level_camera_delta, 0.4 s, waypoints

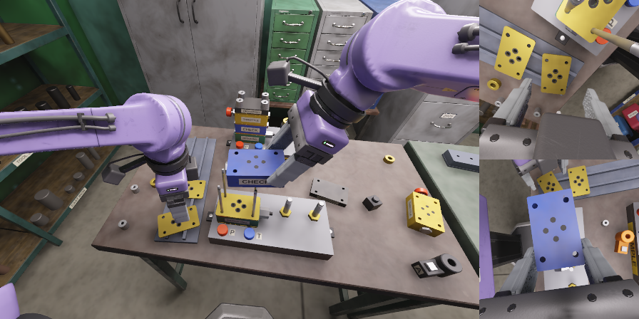R 65 269 232, -45 89 2, 4 0 100, 62. L -131 388 230, -6 100 -2, 26 0 -97, 77. Base. Camera 516, 0 74 67, 100 0 0

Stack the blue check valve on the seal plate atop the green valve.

R468520502501512504490 L472575499502493493500 B500500500
